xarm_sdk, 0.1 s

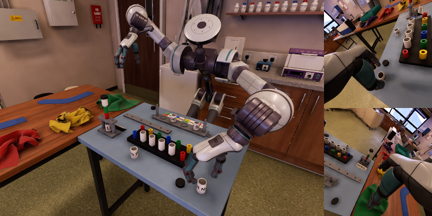R 659 -218 1151, 0 0 -100, 100 0 0, 119, tips 21 -14 152, 30 130 154, 6 130 155. L 966 415 924, 0 -1 -100, -71 71 0, 54, tips 21 -21 153, 33 -95 154, 9 -96 155. Camera 1387 544 1374, -73 -52 -45, -59 81 1
right.set_servo_cartesian([658.5, -218.2, 1151.2, 180.0, 0.0, 90.0])
right.set_gripper_position(850)
right.move_thumb(21.3, -13.5, 151.9)
right.move_index(30.0, 129.6, 153.6)
right.move_middle(5.7, 130.3, 154.5)
left.set_servo_cartesian([966.2, 414.6, 923.8, -179.8, -0.5, -135.1])
left.set_gripper_position(387)
left.move_thumb(21.4, -20.7, 153.4)
left.move_index(33.4, -94.9, 154.4)
left.move_middle(8.6, -95.7, 154.6)

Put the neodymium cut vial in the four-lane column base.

right.set_servo_cartesian([658.4, -218.1, 1151.4, 180.0, 0.0, 90.0])
left.set_servo_cartesian([968.2, 416.2, 921.7, -180.0, 0.0, -135.0])
left.set_gripper_position(392)
left.move_thumb(21.5, -21.2, 153.4)
left.move_index(33.8, -94.8, 154.4)
left.move_middle(8.6, -95.1, 154.6)
